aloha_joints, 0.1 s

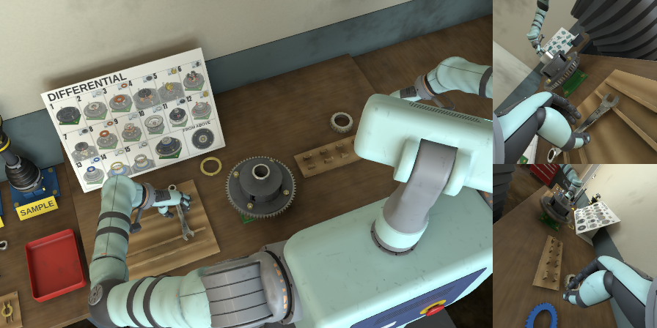R joints 32 83 -51 100 127 -47 -43, 418 -348 133, 1 2 -100, 50 86 2, 0, tips 13 30 105, 14 48 105, 5 37 63. L joints 25 50 -31 79 124 -84 -59, 414 277 36, -2 -11 -99, -2 99 -11, 26, tips 13 -20 104, 18 -58 105, 3 -58 105. Torso joints 328. Base. Camera -173 298 1180, 49 -18 -85, -37 -93 -1
[0.432, 0.880, -0.548, 1.374, 2.167, -1.466, -1.036, 0.32, 0.013, -0.020, 0.104, 0.018, -0.058, 0.105, 0.003, -0.058, 0.105, 0.560, 1.453, -0.885, 1.749, 2.217, -0.820, -0.750, 0.00, 0.013, 0.030, 0.105, 0.014, 0.048, 0.105, 0.005, 0.037, 0.063, 0.328, 0.000, 0.000, 0.000]

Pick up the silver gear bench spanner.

[0.437, 0.886, -0.561, 1.395, 2.131, -1.453, -1.009, 0.32, 0.013, -0.020, 0.104, 0.018, -0.058, 0.105, 0.003, -0.058, 0.105, 0.560, 1.453, -0.885, 1.749, 2.217, -0.819, -0.750, 0.00, 0.013, 0.030, 0.105, 0.013, 0.047, 0.106, 0.005, 0.037, 0.063, 0.328, 0.000, 0.000, 0.000]
